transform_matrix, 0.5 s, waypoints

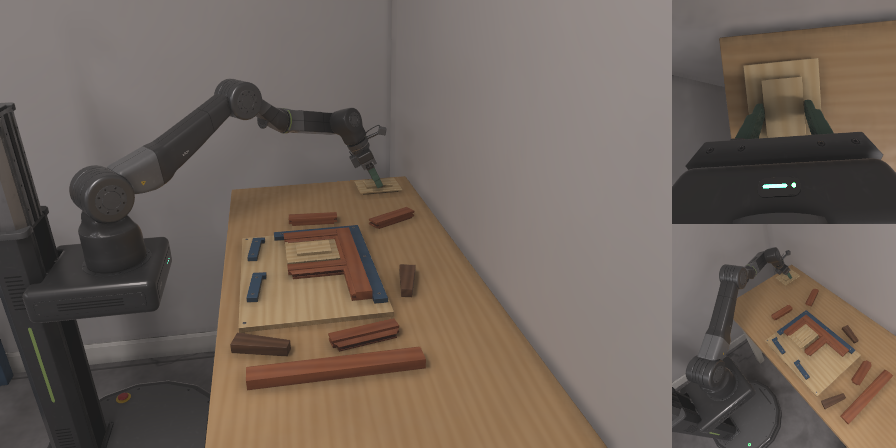R 809 365 29, 42 0 -91, 0 -100 1, 58. Base. Camera 465 -1267 655, 11 90 -43, 99 -14 -3
matrix: 0.905 0.002 0.425 0.809 0.004 -1.000 -0.005 0.365 0.425 0.006 -0.905 0.029; gripper: 0.058
base: 0.000 0.000 0.000

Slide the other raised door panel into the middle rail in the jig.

matrix: 0.906 0.002 0.424 0.807 0.004 -1.000 -0.005 0.357 0.424 0.007 -0.906 0.060; gripper: 0.042
